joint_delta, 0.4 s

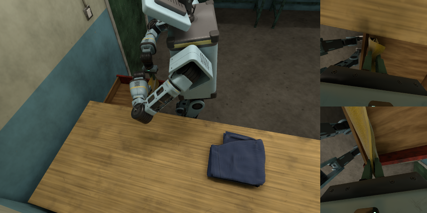R joints 67 34 -95 119 64 -83 10, 270 -107 856, -11 2 -99, 97 -22 -11, 9. L joints 59 27 -84 112 57 -101 159, 300 110 856, -7 16 -98, 97 -22 -10, 12. Torso joints 519. Base. Camera 22 924 1893, 13 -58 -80, -99 -9 -10

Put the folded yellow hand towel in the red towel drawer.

R468487473438486551470497 L480483461437476539478494 B500500500
